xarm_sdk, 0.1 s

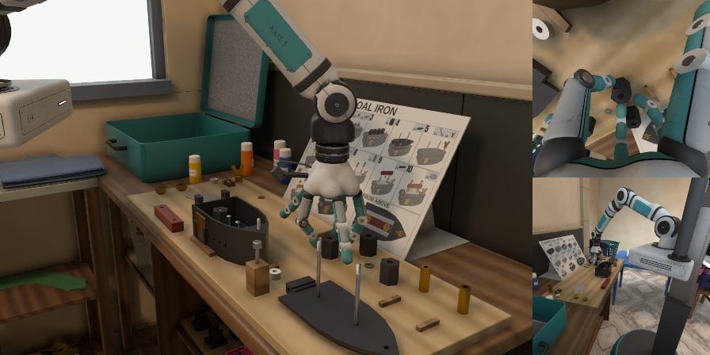R 674 -65 56, 0 0 -100, 95 32 0, 41, tips 0 -28 147, 113 -37 129, 17 23 146, -17 23 147, -113 -37 129. Base. Camera 473 -900 428, 10 95 -29, 99 -10 -1
arm.set_servo_cartesian([674.1, -65.5, 55.7, -179.9, 0.0, 109.0])
arm.set_gripper_position(221)
arm.move_thumb(0.0, -28.1, 146.8)
arm.move_index(112.9, -36.8, 129.1)
arm.move_middle(17.0, 23.1, 146.4)
arm.move_ring(-17.1, 23.3, 146.8)
arm.move_little(-112.6, -36.7, 129.4)
base.move(0.0, 0.0, 0.0)

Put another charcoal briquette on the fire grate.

arm.set_servo_cartesian([674.1, -65.5, 55.8, -179.9, 0.0, 109.0])
arm.set_gripper_position(171)
arm.move_thumb(0.0, -22.1, 146.8)
arm.move_index(112.5, -36.3, 129.9)
arm.move_middle(14.0, 20.1, 147.4)
arm.move_ring(-14.1, 20.3, 147.9)
arm.move_little(-112.8, -36.9, 129.2)
base.move(0.0, -0.1, 0.0)
